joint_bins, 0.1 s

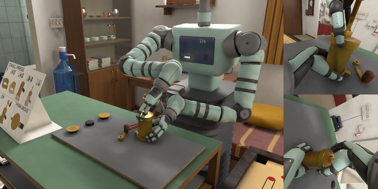R joints 72 17 -66 93 77 -137 114, 489 1 117, 5 -41 -91, 99 11 0, 64, tips 14 2 105, 20 78 106, 5 78 105. L joints 17 8 -46 101 -20 -77 153, 485 4 29, 66 -55 -51, -64 -77 -1, 60, tips 14 -1 106, 20 -71 106, 6 -76 106. Torso joints 285. Base. Camera 1152 537 494, -73 -61 -32, -64 77 -1

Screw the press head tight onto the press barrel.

126 144 126 143 108 174 74 211 128 127 128 128 129 128 128 128 128 128 128 128 128 128 128 128 143 128 128 128 128 128 128 128 128 128 128 128 128 128
